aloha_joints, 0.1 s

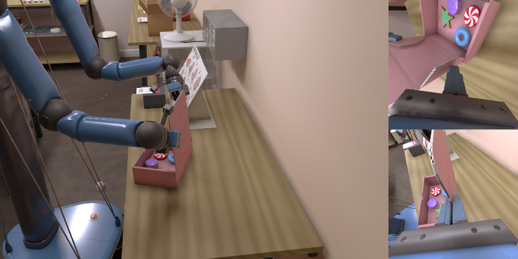R joints 16 22 75 56 -101 88, 572 -166 949, 10 82 -57, 99 -10 4, 7. L joints -1 11 91 39 -82 3, 569 69 920, 29 -63 -72, 11 77 -63, 0. Torso joints 733. Base. Camera 774 -1166 1569, -11 86 -50, 99 12 -1
[-0.015, 0.193, 1.597, 0.685, -1.431, 0.047, 0.00, 0.278, 0.377, 1.317, 0.980, -1.765, 1.543, 0.07, 0.733, 0.000, 0.000, 0.000]

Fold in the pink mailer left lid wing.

[-0.057, 0.108, 1.686, 0.682, -1.368, 0.087, 0.00, 0.284, 0.263, 1.470, 0.979, -1.688, 1.459, 0.05, 0.733, 0.000, 0.000, 0.000]
